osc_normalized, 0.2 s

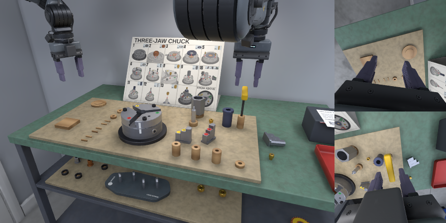R 377 -296 175, 0 1 -100, 3 -100 -1, 42. L 331 331 160, 0 0 -100, 91 -40 0, 62. Base. Camera -302 -285 382, 85 31 -43, 33 -94 -2

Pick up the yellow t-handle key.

[0.000, 0.001, -0.029, -0.005, 0.001, -0.003, 0.11, 0.000, 0.000, 0.000, 0.000, 0.000, 0.000, -0.32, 0.000, 0.000, 0.000]
